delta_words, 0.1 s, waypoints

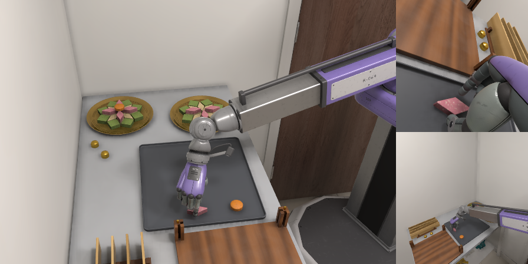R 13 901 804, 0 100 0, -24 1 -97, 16, tips 14 23 122, 15 72 123, 7 36 86, -9 31 78, -18 33 70. Camera 1753, 1 61 79, 100 -2 0

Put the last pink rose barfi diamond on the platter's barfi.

R down 7 away 1 tipaway 0 close 1t500500500i500499500m500500500r500500499l500500501
